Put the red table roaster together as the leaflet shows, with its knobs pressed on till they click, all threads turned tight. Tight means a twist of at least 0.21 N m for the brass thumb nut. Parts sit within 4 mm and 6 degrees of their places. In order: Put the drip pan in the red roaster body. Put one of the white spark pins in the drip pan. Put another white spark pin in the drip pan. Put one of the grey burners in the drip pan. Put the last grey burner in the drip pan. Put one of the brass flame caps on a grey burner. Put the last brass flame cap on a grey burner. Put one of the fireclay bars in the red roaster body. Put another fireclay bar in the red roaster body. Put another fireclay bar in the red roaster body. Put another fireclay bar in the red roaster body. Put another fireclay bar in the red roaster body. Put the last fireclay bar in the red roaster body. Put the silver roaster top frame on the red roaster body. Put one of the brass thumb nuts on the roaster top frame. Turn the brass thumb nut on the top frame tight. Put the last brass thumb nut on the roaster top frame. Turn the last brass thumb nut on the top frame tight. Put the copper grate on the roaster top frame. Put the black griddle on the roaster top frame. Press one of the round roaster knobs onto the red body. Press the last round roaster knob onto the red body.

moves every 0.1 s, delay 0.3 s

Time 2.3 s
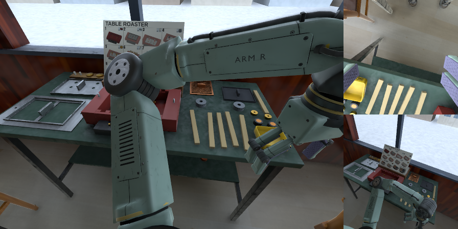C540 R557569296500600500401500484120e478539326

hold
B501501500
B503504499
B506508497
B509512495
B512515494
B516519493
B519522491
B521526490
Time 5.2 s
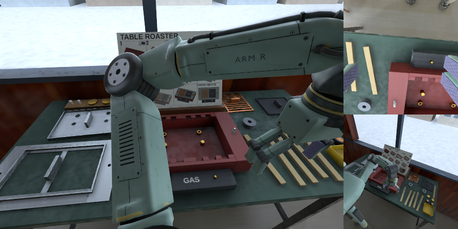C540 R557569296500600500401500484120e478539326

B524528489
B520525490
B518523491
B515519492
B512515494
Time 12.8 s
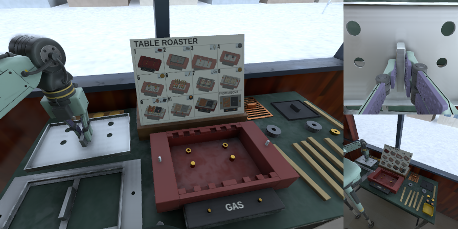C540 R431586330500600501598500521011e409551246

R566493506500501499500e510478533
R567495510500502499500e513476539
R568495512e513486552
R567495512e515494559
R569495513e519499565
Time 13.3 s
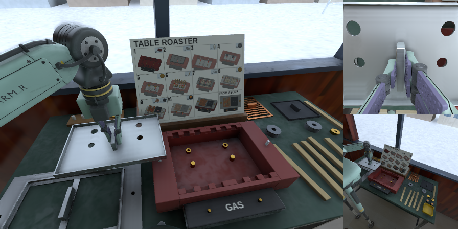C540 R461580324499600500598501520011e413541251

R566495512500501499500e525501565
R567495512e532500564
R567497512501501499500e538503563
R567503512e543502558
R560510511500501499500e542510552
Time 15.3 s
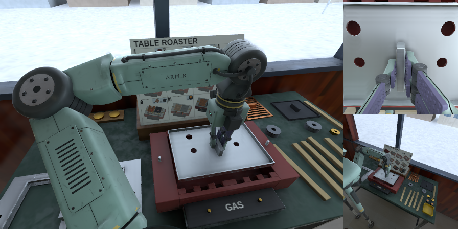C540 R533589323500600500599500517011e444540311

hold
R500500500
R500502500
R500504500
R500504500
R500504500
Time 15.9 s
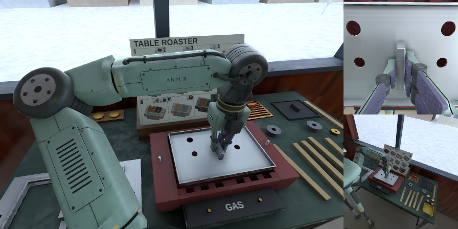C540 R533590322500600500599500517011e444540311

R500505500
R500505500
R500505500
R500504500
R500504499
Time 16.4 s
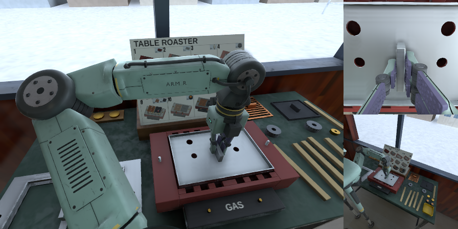C540 R533593322500600500599500517011e444541312

R500504499
R500504500
R499505500
R499505500
R500504500e500498499
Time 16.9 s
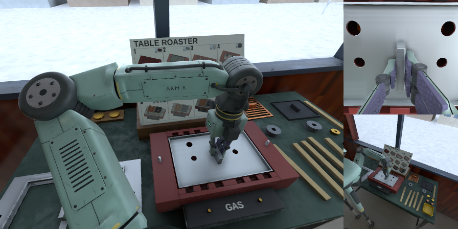C540 R533596322500600500599500517011e444543312

R501504500
R500503500
hold
hold
hold
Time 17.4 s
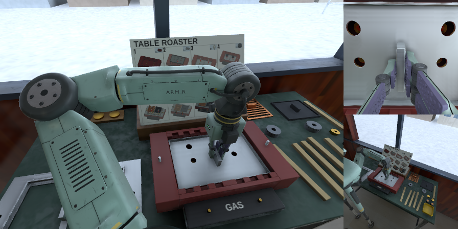C540 R533599322500600500599500517011e444543312

R500500500
R500502500
R500503500
R500504500
R500504500
R500504500
R500503499
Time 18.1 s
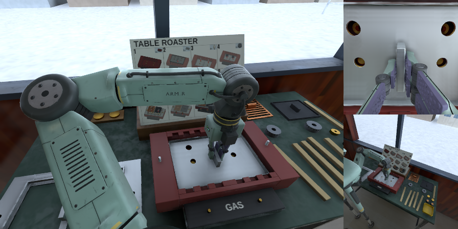C540 R533600322500600500599500517011e443544313

R500504500
R500504500
R500503500
R500503500
R500504500
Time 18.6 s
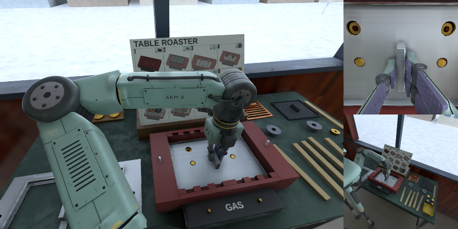C540 R533603322500600500599500517011e443546313

R500504500
R500503500
R500502500
R500501500
hold
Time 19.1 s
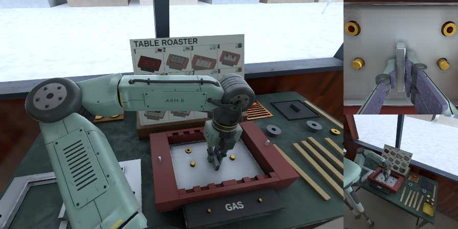C540 R533605322500600500599500517011e443547314

hold
R500499500
hold
hold
hold
R500500500500500500514
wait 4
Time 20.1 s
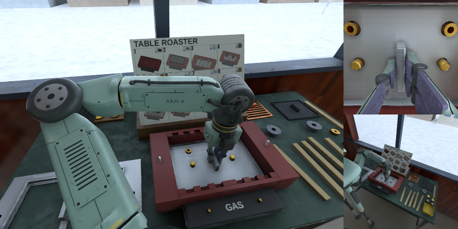C540 R533606322500600500599500517014e443547314

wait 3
R500490500
R499478500
R496467501e499486492
R490462502500498501504
R471468506500492500500
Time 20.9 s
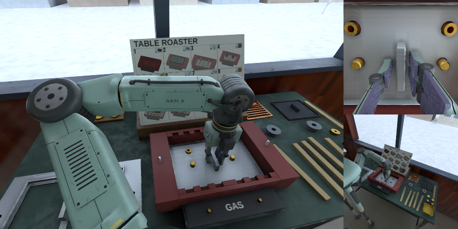C540 R533604322500600500599500517026e443547314

R451479510500487500500e463503466
R439490513500484500500e458508458
R435496513500483501500e460512456
R435500515500483501500e465515457
R436501517499483501500e471514460
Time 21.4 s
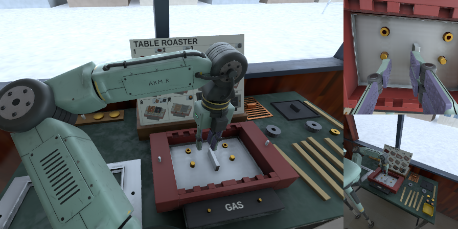C540 R522589324500600500596500527030e435543304

R437502519499483501500e478505460
R439502521500484501500e485494460
R438502524501483501500e490495467
R438503527500483501500e492501478
R440504530500483501500e495504489
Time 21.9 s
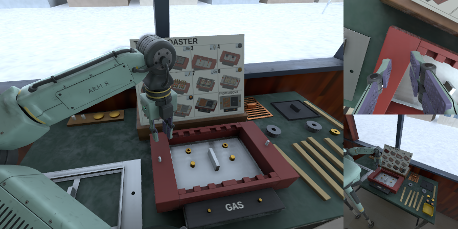C540 R488587333501600499583500555030e417549282

R441504532500483501500e497504496
R443504532501483501500e499504502
R442505533501483501500e501503506
R443505533501484501500e503502511
R443504534501483501500e505502517
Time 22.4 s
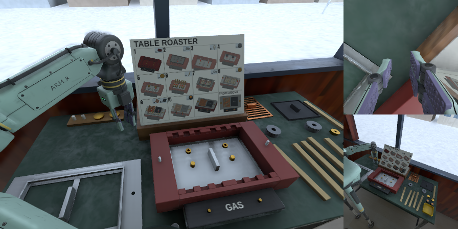C540 R456589348501600499563500578030e413550271

R443504534501483501500e507501522
R443505534500483502500
R442505534500483502500
R446505532501485502500
R456504526501487502500
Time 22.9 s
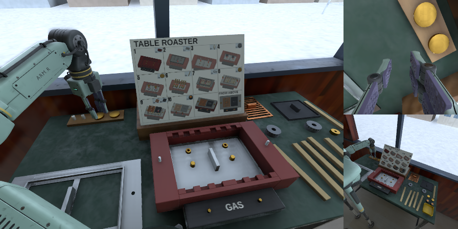C540 R425590365501600499536500593030e415551278

R467503520501490502500
R483502511501495502500
hold
hold
R500501501
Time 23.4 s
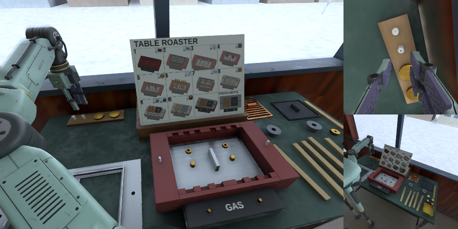C540 R400592380501600499511501599030e424554296

hold
hold
R500500501
hold
hold
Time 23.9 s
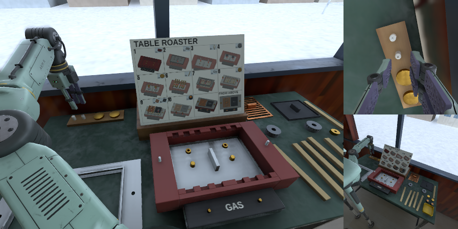C540 R399592381500600500510500600030e424554297

hold
R502510497e495500493
R503521495
R502530495
R501531498
R501528499
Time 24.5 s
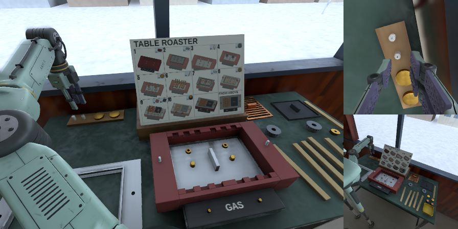C540 R399594381500600500510500600030e423554296

R501520500
R500510500
hold
R500500500
R500500500500500499470
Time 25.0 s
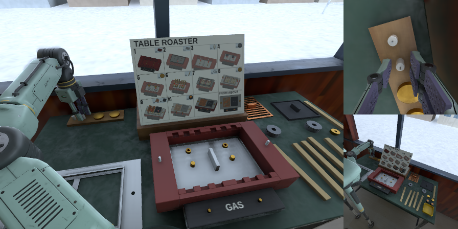C540 R400608379500600500510500600030e419561292

hold
R500500500500500500500
hold
hold
hold
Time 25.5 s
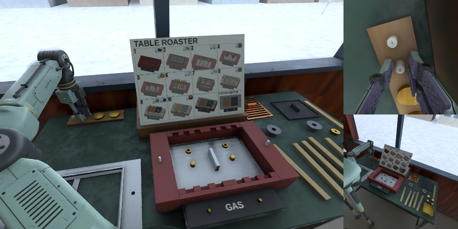C540 R400609379500600500510500600021e419562292

hold
hold
hold
hold
hold
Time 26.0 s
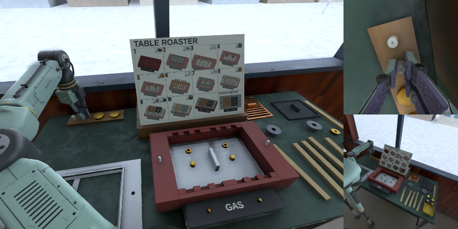C540 R400609379500600500510500600011e419562292

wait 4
R500499499
hold
hold
hold
R500491501
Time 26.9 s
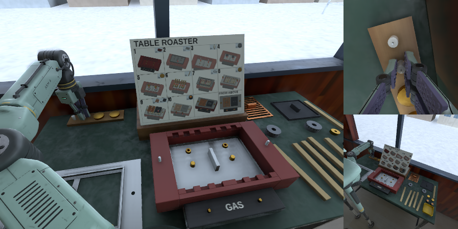C540 R400609379500600500510500600011e419562292

R502482499
R510480492500503500500e498486491
R520484484500506500500
R534485474500510500500
R545485467500513499500
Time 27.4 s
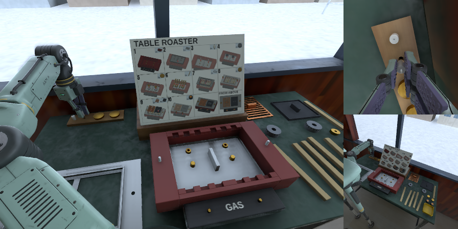C540 R401604379500600500510500599011e419560292

R549486463499514499500e489491467
R550486462499514499500e492491470
R551487462499514499500e494492473
R551487463499515499500e496494478
R553488466498515499500e498494485
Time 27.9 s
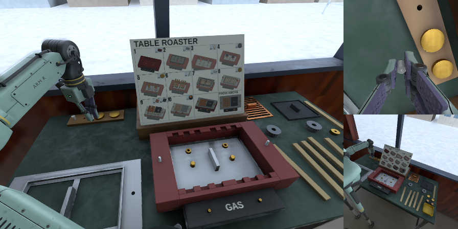C540 R421596363499600501531500595011e413554276

R556488469498515499500e500494492
R558489473499515499500e502493500
R559490478499516499500e504492508
R561492483499516499500e508491518
R564493488499516499500e511490527
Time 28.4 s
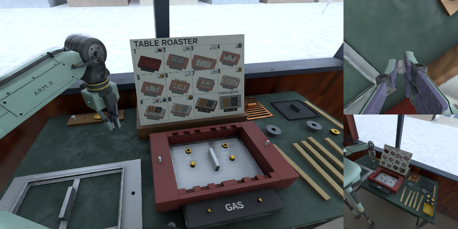C540 R450589344499600501555500583011e411550266

R565494493499515499500e515489534
R566495497499515499500e520488540
R566496500500515499500e525488543
R566496502500516499500e529488545
R566496502500516499500e534489546
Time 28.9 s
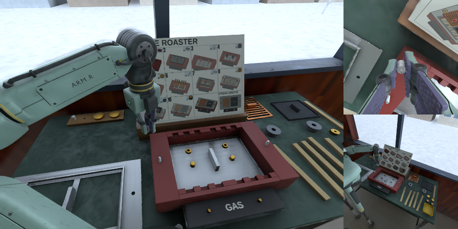C540 R482585337499600500576501564010e416544276

R567496502500515499500e538498551
R566497502500515499500e542506552
R565499503500515499500e546503546
R563503502500514499500e547499537
R558509501500513499500e545500531
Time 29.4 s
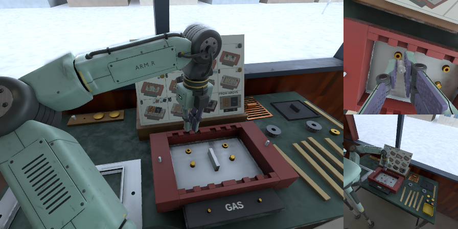C540 R517584337499600500591501541010e434539300

R545521501501510499500e534506524
R530530502501507499500e520512517
R515532501e507515511
R505530500e500513506
R500518500500500499500
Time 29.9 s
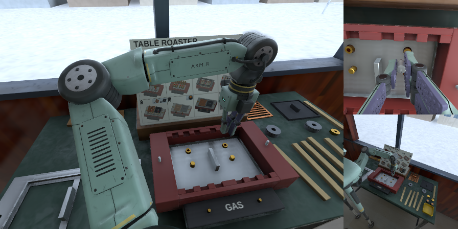C540 R546589338499600500598501519010e458540320

hold
hold
hold
R500501500
R500503500
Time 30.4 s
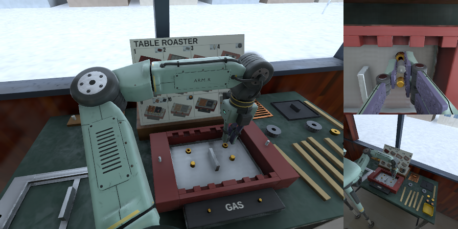C540 R548599338500600500599500517011e459545323

R500505499
R500505498
R500505499
R500505500
R500505500
R500504500
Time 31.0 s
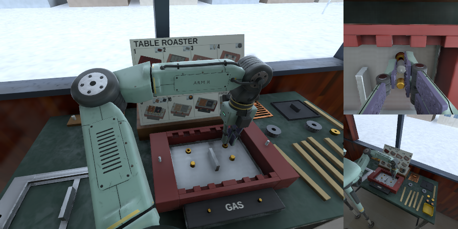C540 R548601338500600500599500517011e459546323

R500504500
R500505500
R500505500
R500505500
R500504500
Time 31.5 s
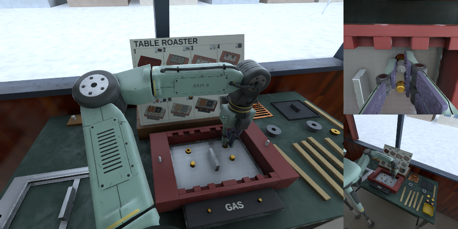C540 R548604338500600500599500517011e459547324

hold
hold
R500500500500500500513
hold
hold
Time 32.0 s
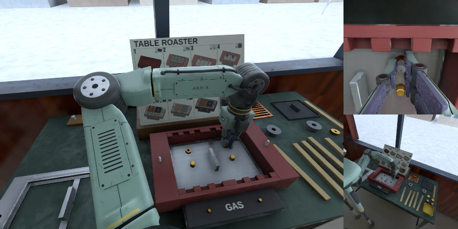C540 R548605338500600500599500517011e459548324

hold
hold
hold
R500488500e500491497
R500474500500500500506e501485495
R499456500e503480493
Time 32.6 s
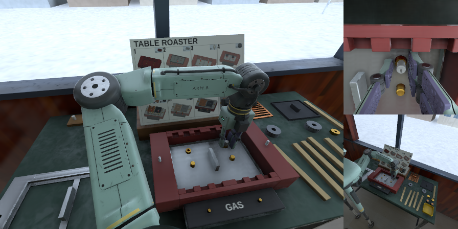C540 R548605338500600500599500517024e459548324

R500445500e504477491
R500449499e507479492
R500461499e507483494
R500480500e504492498
hold
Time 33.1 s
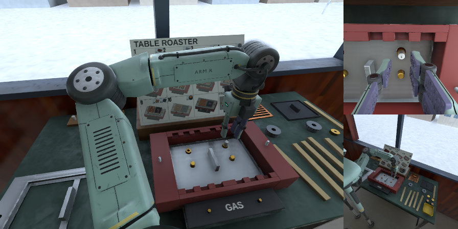C540 R548586338500600500599500517030e461538320

hold
hold
R500500500
B498505500
B494514501
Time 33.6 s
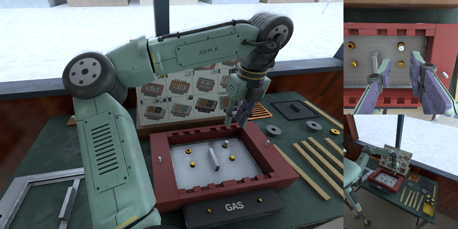C540 R548578337500600500599500517030e462537320

B489524502
B486531502
B486533502
B487531502
B489525501
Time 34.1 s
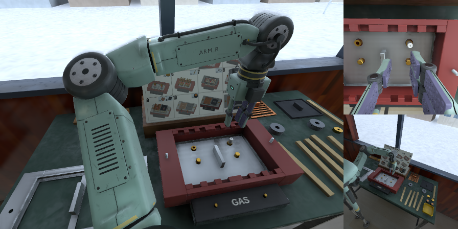C540 R548578337500600500599500517030e463536321

B493516501
hold
hold
hold
hold
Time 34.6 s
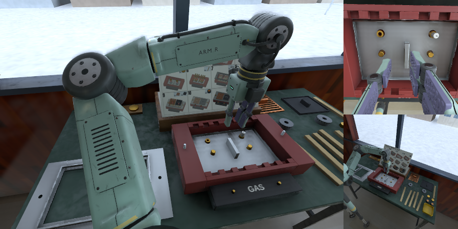C540 R548578338500600500599500517030e462537320

hold
hold
R498500500
R485500502500499500500
R472500504500497500500
R465500505500496500500e471505486
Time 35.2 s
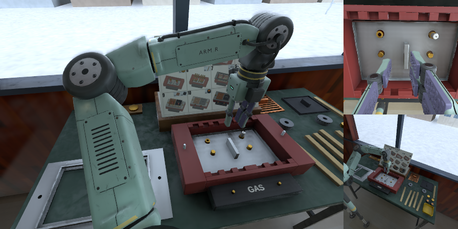C540 R548578337500600500599500517030e462537320

R465500504500497500500e471504484
R465500504500497500500e473505484
R463501505500496500500e473507484
R456501507500495500500e470509480
R447500507500495501500e466511475
